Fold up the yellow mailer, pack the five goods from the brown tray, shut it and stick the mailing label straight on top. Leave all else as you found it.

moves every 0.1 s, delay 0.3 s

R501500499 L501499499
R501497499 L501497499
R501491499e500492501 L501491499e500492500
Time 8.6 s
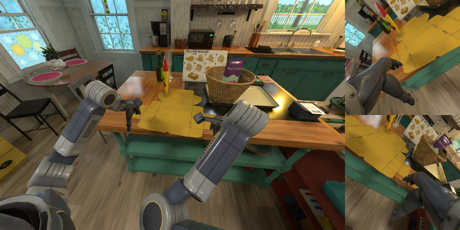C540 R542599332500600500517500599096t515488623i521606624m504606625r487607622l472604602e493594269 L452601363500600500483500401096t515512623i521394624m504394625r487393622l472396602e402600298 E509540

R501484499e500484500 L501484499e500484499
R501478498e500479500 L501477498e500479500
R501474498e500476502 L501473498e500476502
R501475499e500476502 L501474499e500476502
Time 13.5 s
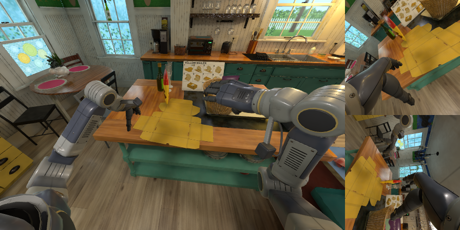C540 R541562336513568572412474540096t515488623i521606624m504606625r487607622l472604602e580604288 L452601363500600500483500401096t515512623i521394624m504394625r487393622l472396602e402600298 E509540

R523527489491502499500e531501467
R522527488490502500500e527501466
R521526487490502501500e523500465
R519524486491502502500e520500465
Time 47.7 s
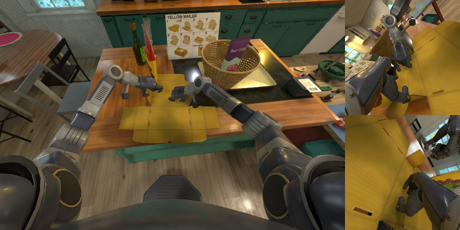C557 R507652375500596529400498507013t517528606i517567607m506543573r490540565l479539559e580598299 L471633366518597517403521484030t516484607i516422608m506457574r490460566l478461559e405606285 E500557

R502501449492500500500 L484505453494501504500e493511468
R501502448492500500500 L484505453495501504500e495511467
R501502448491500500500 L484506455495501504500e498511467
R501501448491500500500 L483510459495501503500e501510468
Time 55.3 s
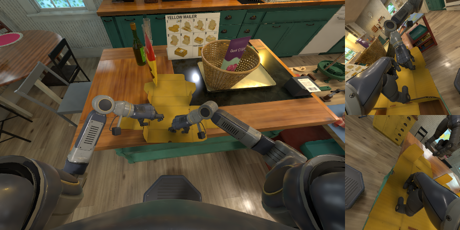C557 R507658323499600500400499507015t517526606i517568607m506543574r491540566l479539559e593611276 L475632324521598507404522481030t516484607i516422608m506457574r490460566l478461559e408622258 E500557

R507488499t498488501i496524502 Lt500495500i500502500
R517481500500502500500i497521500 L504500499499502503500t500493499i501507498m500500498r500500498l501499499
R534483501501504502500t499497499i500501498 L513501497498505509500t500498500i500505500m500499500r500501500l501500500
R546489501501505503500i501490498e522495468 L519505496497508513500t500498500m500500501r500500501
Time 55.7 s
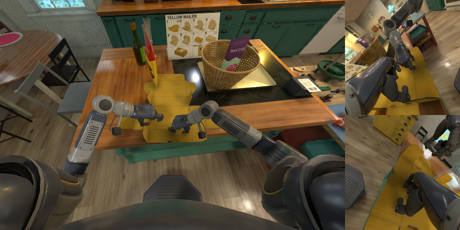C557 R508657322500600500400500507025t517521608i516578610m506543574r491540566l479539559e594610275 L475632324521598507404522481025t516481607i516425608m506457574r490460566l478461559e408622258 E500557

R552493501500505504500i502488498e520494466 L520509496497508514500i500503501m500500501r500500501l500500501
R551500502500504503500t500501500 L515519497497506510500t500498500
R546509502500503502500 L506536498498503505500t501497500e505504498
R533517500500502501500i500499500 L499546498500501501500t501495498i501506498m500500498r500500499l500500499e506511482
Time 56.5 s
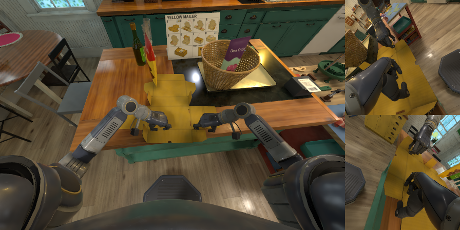C557 R541657323493600502402492517030t516516607i516578607m506543574r491540566l479539559e604609252 L483653322500600500400500494012t517473606i518435607m506457573r490460566l479461559e408620268 E500557

hold
hold
R496503500 Li499497502
R492503500t501499500 L500505499t500501502r500500499
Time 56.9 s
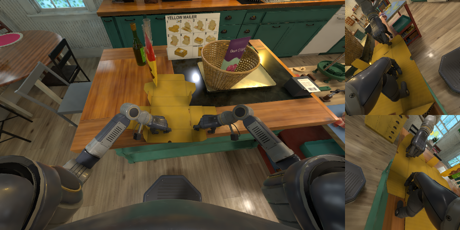C557 R541658324493600502402493517029t515517607i516578607m506543574r491540566l479539559e604609253 L483658323500600500400500493012t517473605i518434606m506457574r490460567l479461560e409621266 E500557

R489503499 Li499496503
R490503499 Lt500502502
Li499495503
R496501499 Lt500502503
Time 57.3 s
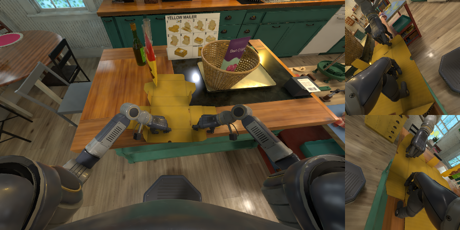C557 R539658324494600502402494517029t516516607i516578607m506543574r491540566l479539559e603610254 L483658323500600500400500493012t517473605i518434606m506457574r490460566l478461560e409621266 E500557

R496495499 Li498494504
R495487499 Lt500502503
R493482499 Li498494504
R491482499 L499506499
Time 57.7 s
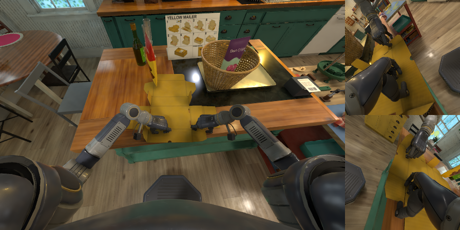C557 R538658324494600502402494517031t516515607i516578607m506543574r491540566l479539559e603610255 L482658323500600500400500493013t517473606i518434607m506457574r490460566l478461560e409621266 E500557

R489483499t501502499 Li498493504
R487484499 Lt499503503
R485486499t501503498
R486489498499500501500t500504498e501497508
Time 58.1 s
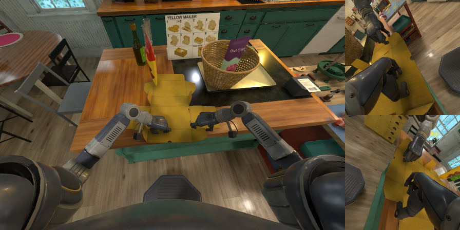C557 R536651324494600502402493517032t516514608i516578607m506543574r491540566l479539559e604608256 L482658323500600500400500493013t517473606i517434607m506457574r490460566l478461560e409621266 E500557

R497495498499500503500e502499498 Li498492504
R510501499500500505500t500504498e501503487
R519512500500501507500e498507479
R522518500500501508500t500499500 Lt500504502
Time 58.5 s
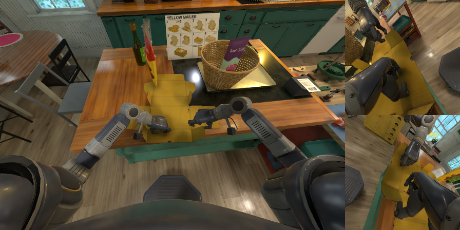C557 R533645324493600501402493517031t516515607i516578607m506543574r491540566l479539559e604607260 L482658323500600500400500493013t517473606i517434607m506457574r490460566l478461560e409621266 E500557

R515513499500500505500t500498501
hold
Lt500504502i498492504
Rt500499500 Lt500504502
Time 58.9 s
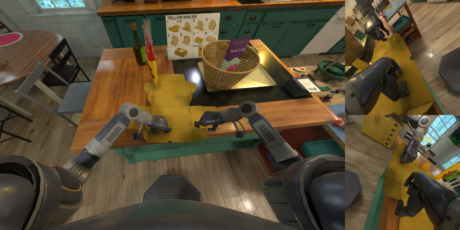C557 R541651324483598502403483518028t516518606i516578607m506543574r491540566l479539559e604609252 L483658323500600500400500493013t517473606i517433607m506457574r490460566l478461560e409621266 E500557

R499499500500500500500 Li498492505
R500500500 Lt500505503
R498507500 Li498491505
R495518499
R491519499
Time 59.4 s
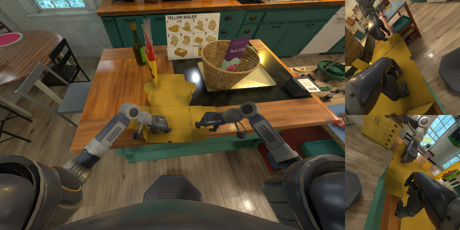C557 R541651324482598501403482518030t516516607i516578607m506543574r491540566l479539559e603610251 L483658323501600500400501494013t517473606i517433607m506457574r490460566l478461560e409621266 E500557

R486510500500500498500
R484501500 Lt500505502
R484497499 Li498490505
R486490499
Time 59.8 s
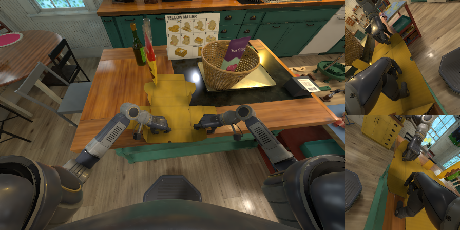C557 R539657324482598501403482518030t516516607i516578607m506543574r491540566l479539559e601612251 L483658323501600500400501493013t517473607i517433607m506457574r490460566l478461560e409621266 E500557

R489482499e505495508
R488478499
R485478500
R482480500500501502500 Li497489505
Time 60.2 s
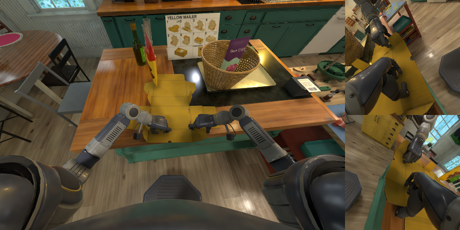C557 R532654324484599501403484518030t516516607i516578607m506543574r491540566l479539559e601612255 L483658323501600500400501494014t517474606i517433607m506457574r490460566l478461560e409621266 E500557

R479483500500504507500
R477489500500505510500
R478495501500505510500
R479500501500505510500 Lt499504501
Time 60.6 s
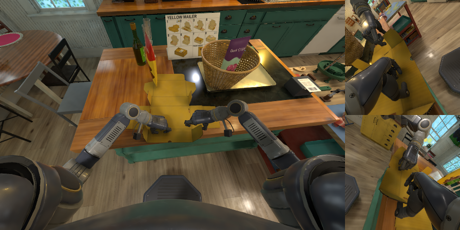C557 R525645324482598502404482519030t516516607i516578607m506543574r491540566l479539559e600612257 L483658323501600500400501494014t517474607i517433607m506457574r490460566l478461560e409621266 E500557

R481505501500505510500
R484509500500505509500e486512487
R488512500499505509500 Lt500501500i499499502l500500499
R492513501499504509500 Lt500497499i500503499m500500498r500500498l500500498
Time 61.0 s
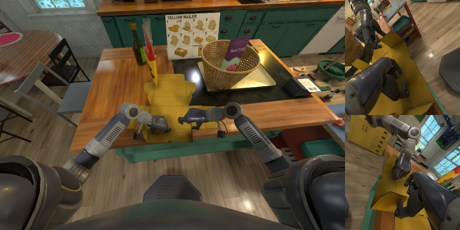C557 R515643325467594504409467526030t516516607i516578607m506543574r491540566l479539559e594618254 L483658323501600500400501494015t517475606i517433607m506457574r490460566l478461560e409621266 E500557

R495512501499503509500 Lt501494498i501506498m500500497r500500497l501500497
R496511500500503507500 Lm500500497r500500497
R497510499500502503500 Lm500500497r500500497l501499497
R498506499 Lt500498501i500501501m500500497r500500497
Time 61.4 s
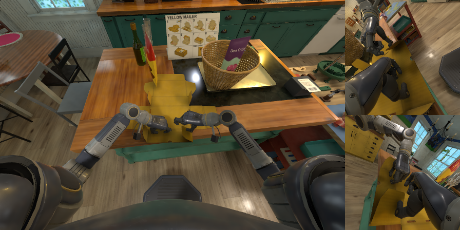C557 R509648325454589505417455533030t516516607i516578607m506543574r491540566l479539559e587623248 L483658323501600500400501493015t517475605i517433607m506457573r490460565l478461559e409621266 E500557

Lt500500502i499499502m500500497r500500497l500500498
R502494499501498497500 Lm500500497r500499497l500500498
R507481498503495492500 Li499498502m500499498r500499499l500499498
R509472498504493488500 Lt500502502m500499500l500499500
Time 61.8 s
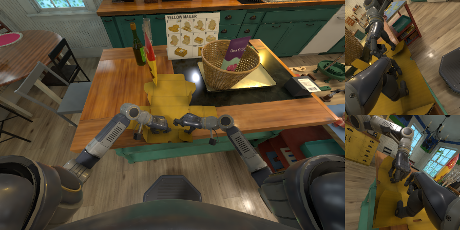C557 R508651325450586506420451535029t516516607i516578607m506543574r491540566l479539559e585624245 L483658323501600500400501493009t517470604i518437605m506456570r490460561l479460556e409621265 E500557

R508469498504494487500 Lt500503502i499497502m500500502r500500502l500500502
R506469498503494486500e524476529 Lm500501503r500500503
R505470498502495486500e522473534 Lm500501503l500501502
R502477498502497489500 Lm500500503r500500502l501501502
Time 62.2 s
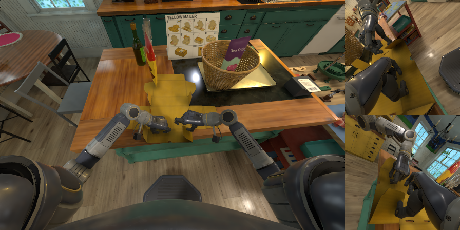C557 R511645325460591506413460528030t516516607i516578607m506543574r491540566l479539559e591620251 L483658323501600500400501493009t517470604i518436605m506456567r490459559l479459554e409621265 E500557

Lr500500502
R500498499500499499500 Lm500500502l500500502
hold
Lr500500501l500500501
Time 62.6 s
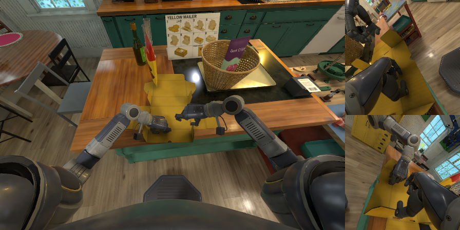C557 R514632324478597507405477520030t516516607i516578607m506543574r491540566l479539559e600610263 L483658323501600500400501493008t517470604i518436605m506457570r490459562l479460556e409621265 E500557

hold
Lm500500501
R500501500
Lt500504502
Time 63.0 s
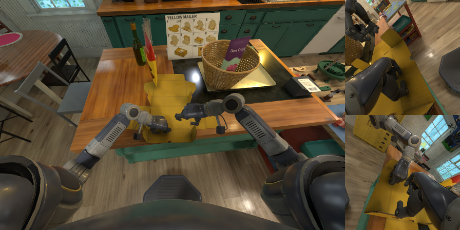C557 R514632324479598507404478519030t516516607i516578607m506543574r491540566l479539559e601609264 L483658323501600500400501493008t517470604i518436605m506457572r491459564l479461558e409621265 E500557

hold
hold
Rt501508499i501492500 L499483499
R500500499501500499500t500504500i500498500 L498461499
R505500499507498497500t500508498i501493498m500500498r500500498l500500498 L498449499i500498501m500500501r500500502l500500501
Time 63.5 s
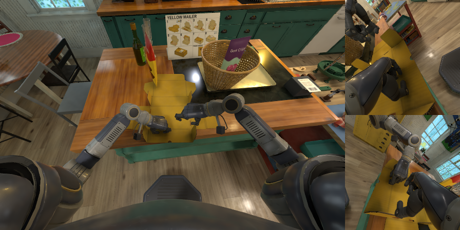C557 R515632324479598507404478519030t516516607i516578607m506543574r491540566l479539559e601609264 L483658323501600500400501493009t517470604i518436605m506457573r491459564l479461558e409621265 E500557

R511501498513496495500t500502500i500495500m500501500r499500500l500499500 L497451498501500500500
R513502497515495494500i501496500m500500501 L492467498507501500500e489490505
R513503498515495493500t501500501i500497501l500500501 L485485499512502499500
R513503498515495493500t501503500r500500501 L479495499515503499500
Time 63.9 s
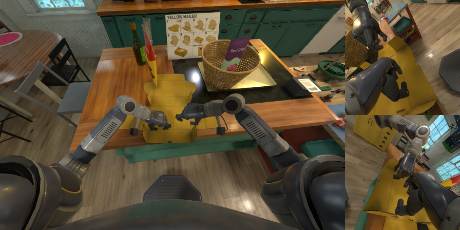C557 R516633324482597514403480516020t516523606i517572607m506543573r491540565l479539559e602609260 L482642322500600500400500493014t517473606i517433608m506457573r491459565l479461559e406616272 E500557

R512503498515495493500t500501500i500498500 L477499499517503499500
R512503499516495493500t500508497i501492497m500500497r500500498l500500498 L478500500517503499500
R512503499515495494500t500501500i500498500m500500499r501500500l501500500 L478501500517503499500
R508502499508497496500t501506498i501495498m500500498r500500498l501500499 L478501500517503499500
